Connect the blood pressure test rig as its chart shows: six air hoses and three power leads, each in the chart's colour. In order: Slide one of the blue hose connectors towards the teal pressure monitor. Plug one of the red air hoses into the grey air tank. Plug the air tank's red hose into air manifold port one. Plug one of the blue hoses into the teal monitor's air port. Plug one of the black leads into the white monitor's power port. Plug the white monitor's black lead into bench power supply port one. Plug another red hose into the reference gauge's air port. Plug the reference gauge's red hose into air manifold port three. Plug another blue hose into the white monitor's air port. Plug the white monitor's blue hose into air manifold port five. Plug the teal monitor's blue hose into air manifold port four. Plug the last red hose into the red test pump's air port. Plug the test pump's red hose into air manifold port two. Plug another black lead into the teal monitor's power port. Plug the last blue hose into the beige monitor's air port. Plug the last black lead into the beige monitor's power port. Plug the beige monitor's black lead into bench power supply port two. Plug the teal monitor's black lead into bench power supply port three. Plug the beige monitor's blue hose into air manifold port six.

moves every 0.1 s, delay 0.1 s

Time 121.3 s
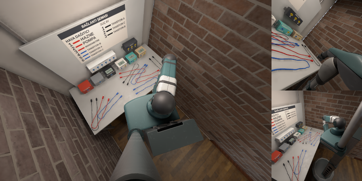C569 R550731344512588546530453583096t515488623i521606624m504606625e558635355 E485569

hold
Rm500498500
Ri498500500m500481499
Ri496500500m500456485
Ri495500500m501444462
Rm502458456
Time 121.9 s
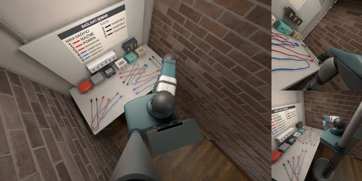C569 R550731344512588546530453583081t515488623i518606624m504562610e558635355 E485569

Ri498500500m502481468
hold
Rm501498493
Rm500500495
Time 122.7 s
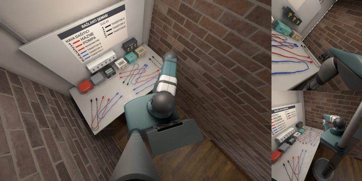C569 R552728351512588545530453583072t515488623i516605624m506544574e558626356 E485569

R521467545497503503500
R526461544496505504500
R532456539495507506500
R536454530493510508500
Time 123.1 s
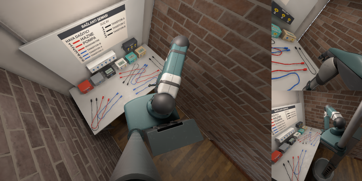C569 R563712369509591540539460583072t515488623i516605624m506544574e561592352 E485569

R540452519492513510500
R543450507491515512500
R545450495490517513500
R544451483490519513500
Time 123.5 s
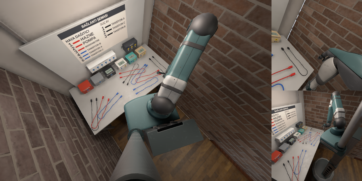C569 R580691373500596527561479576072t515488623i516606624m506544574e563559331 E485569

R541453473490520514500
R538455466491521514500
R534457460492522514500
R530459455492522514500
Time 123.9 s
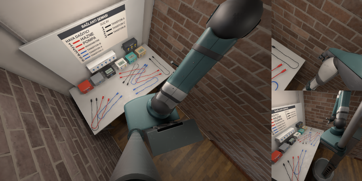C569 R595672360486597517584503554072t515488623i516606624m506544574e557540305 E485569

R524462455493521514500
R519467458494519512500
R514475466496515509500
R509483475497511506500
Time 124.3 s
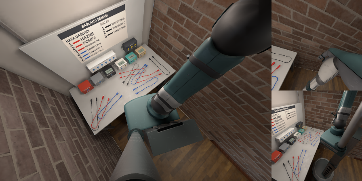C569 R602657343473595516593521528072t515488623i516606624m506544574e548533288 E485569

R506491485498506504500
R504497493
hold
hold
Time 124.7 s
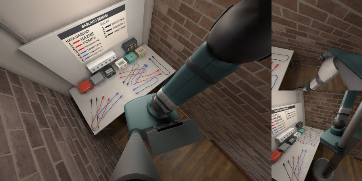C569 R603655339471594516594525523072t515488623i516606624m506544574e546532285 E485569

R501501499500500500500
hold
hold
R500503500e500503500
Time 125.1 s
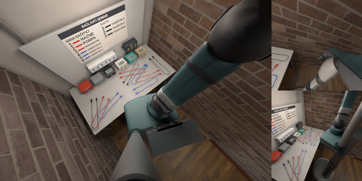C569 R603655339471594516594525523072t515488623i516606624m506544574e546532285 E485569

R500508500e500508500
R500513500e499514500
R500518500e499519500
R500522500e501521501
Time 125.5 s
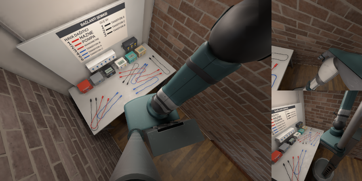C569 R603655339471594516594525523072t515488623i516606624m506544574e546532286 E485569

R500526500e504522503
R500524500e503522502
R500523500e501521501
R500522500e501521501
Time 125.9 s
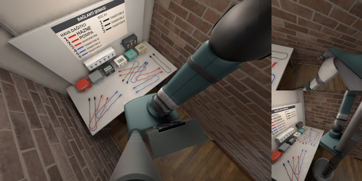C569 R603657339471594516594525523072t515488623i516606624m506544574e547533286 E485569

R500520500e500521500
R500520500e499521499
R500521500e500521500
R500520500e500521500
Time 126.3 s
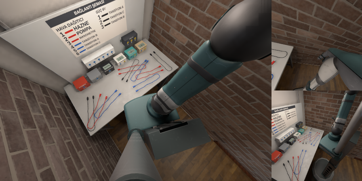C569 R603657339471594516594525523072t515488623i516606624m506544574e547533286 E485569

R500520500e500520500
R500520500e500520500
R500519500e499520499
R500519500e499521499
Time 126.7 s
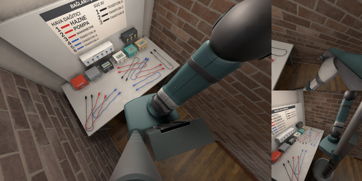C569 R603657339471594516594525523072t515488623i516606624m506544574e547533286 E485569

R500521499e500521500
R500521499e500521500
R500521500e500521500
R500521500e500521500
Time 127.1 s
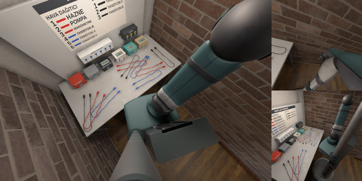C569 R603657339471594516594525523072t515488623i516606624m506544574e547533286 E485569

R500520500e500521500
R500520500e499520500
R500518500e498520498
R500513500e495518496
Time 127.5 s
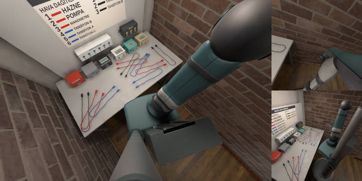C569 R603656339471594516594525523072t515488623i516606624m506544574e547533286 E485569

R500507500e496511497
hold
hold
hold
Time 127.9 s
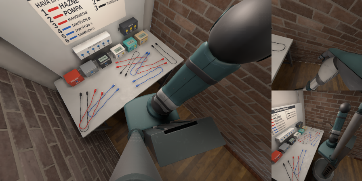C569 R603655339471594516594525523072t515488623i516606624m506544574e546532285 E485569

hold
hold
B499500498
B494500489
B486500475
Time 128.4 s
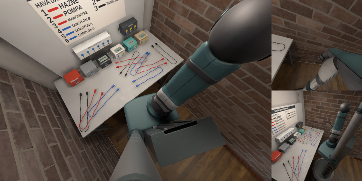C569 R603655339471595515594525523072t515488623i516606624m506544574e546532285 E485569

R501500498 B478501459
B471501447
B465502438
B462502431
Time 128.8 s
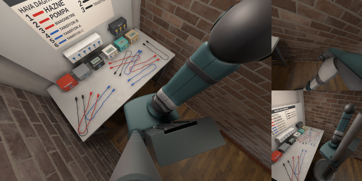C569 R603655339471595515594525522072t515488623i516606624m506544574e546532285 E485569

B460503427
R500500500 B459503427
B461503431
B465502438
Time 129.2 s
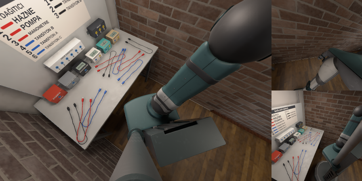C569 R603655339471594516594525523072t515488623i516606624m506544574e546532286 E485569

B470502447
B477501459
B485501473
B493501487
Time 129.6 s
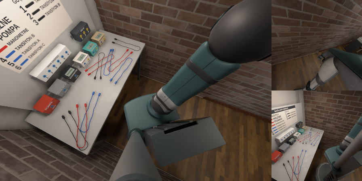C569 R603655339471594516594525523072t515488623i516606624m506544574e546532286 E485569

R499500501 B504500494
B517500494
B530500488
B542500482
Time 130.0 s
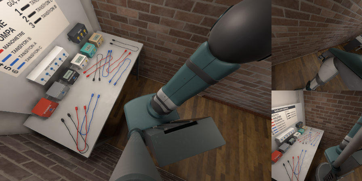C569 R603655339471594516594525523072t515488623i516606624m506544574e546532286 E485569

B552499476
B559499474
B563499474
B563499474
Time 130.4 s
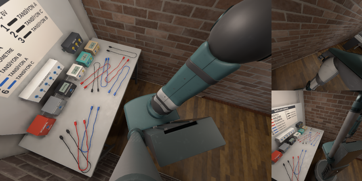C569 R603655339471594516594525523072t515488623i516606624m506544574e546532285 E485569

B559499475
B552499478
B543499482
B532499487
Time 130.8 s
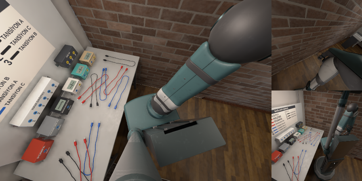C569 R603655339471595515594525523072t515488623i516606624m506544574e546532285 E485569

B518500494
B506500501
B500500509
B499500518
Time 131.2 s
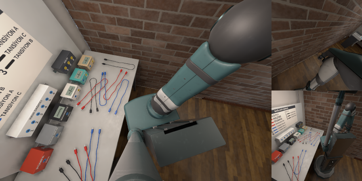C569 R603655339471594516594525523072t515488623i516606624m506544574e546532286 E485569

B499500528
R499500502 B500500537
B500500546
B500500553
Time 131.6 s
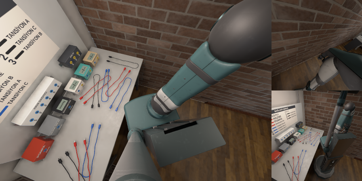C569 R603655339471594516594525523072t515488623i516606624m506544574e546532285 E485569

B499500559
B499500565
B500500571
B500500576
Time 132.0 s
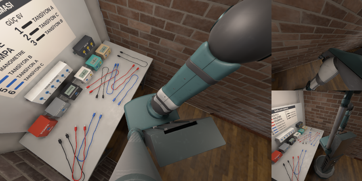C569 R603655339471594516594525523072t515488623i516606624m506544574e546532286 E485569

R499501501 B500500579
B499500581
B499500582
B499500582
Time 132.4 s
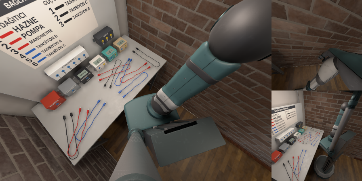C569 R603655339471594516594525523072t515488623i516606624m506544574e546532286 E485569

B500500582
B500500579
B500500576
B499500571
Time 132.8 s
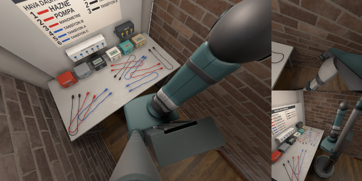C569 R603655339471594516594525523072t515488623i516606624m506544574e546532285 E485569

B499500567
B500500560
B500500553
B500500545
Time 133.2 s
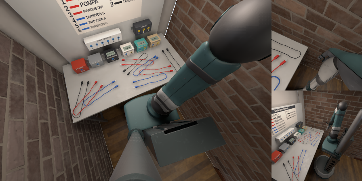C569 R603655339471594516594525523072t515488623i516606624m506544574e546532285 E485569

R501499500 B499500537
B500500527
R500500500 B500500518
B500500509
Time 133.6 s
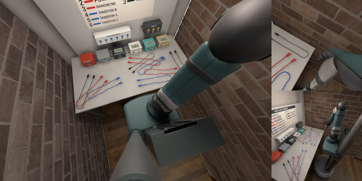C569 R603655339471594516594525523072t515488623i516606624m506544574e546532285 E485569

R500500500
R501500499
hold
hold
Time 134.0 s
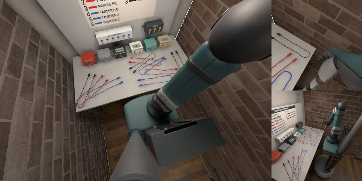C569 R603655339471594516594525523072t515488623i516606624m506544574e546532285 E485569

hold
E505488
E516464
E528439
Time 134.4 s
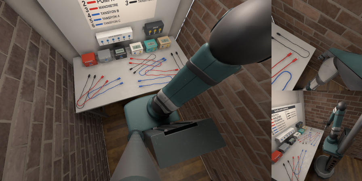C566 R605656336471594516595525521072t515488623i516606624m506544574e547533284 E486566

E533428
E528440
hold
hold
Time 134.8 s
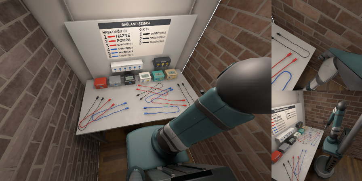C551 R617660320474594520596525509072t515488623i516606624m506544574e552538275 E493551

hold
hold
hold
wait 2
R501503510499493498500t500511501i499489501
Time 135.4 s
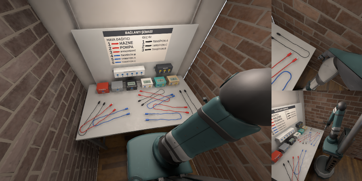C550 R618661319474594520596525508072t515488623i516606624m506544574e553538274 E493550

R503506521498485495500
R506510533496477491500t500514501i500486501
R506514543496471488500t500512500i500487500
R503516551495467486500t500513500i500487500
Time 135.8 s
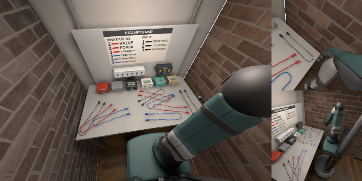C550 R620665331481598507592515537049t515503625i515589625m506544574e560541282 E493550

R499517555495465484500t500513500i500488500
R495518558495464483500t500512500i500488500
R492518559495465482500t500511500i500488500
R489518560496465481500t500509500i500488500
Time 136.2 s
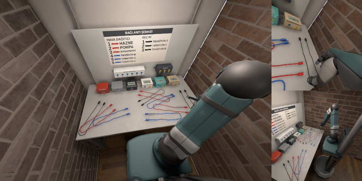C550 R621672354505600494563501578026t515518625i515574625m506544574e567547296 E493550

R485517560496466480500t500509500i500493500
R480517560497466480500t500509500i500495500
R477516560497467479500t500501499i500497499
R473516559498468478500t500507498i501489498m500500498
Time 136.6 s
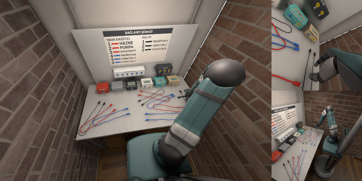C550 R615679379536593498517495598013t515527624i515566625m506544574e569556311 E493550

R471515557499469478500t500502499i500497499m500501500
R471516549499473480500t501510498i501492498m500500498
R473516541500478484500t500500501i499504501m500500501
R480516527500486489500t500502500i500497500
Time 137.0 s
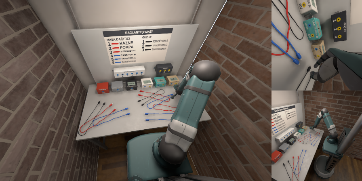C550 R606686400559579515477499597004t516533623i516559624m506544573e566566324 E493550

R488514515500492494500t499495501i499505501
R493509506t500498501i500503501
R496503502501499499500
hold
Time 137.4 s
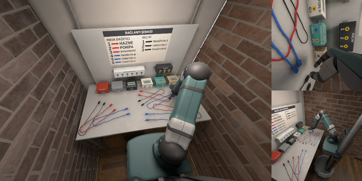C550 R603689404562576520469500595009t515529624i516563625m506544574e565570328 E493550

hold
hold
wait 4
R497505500
R494511499500499500500
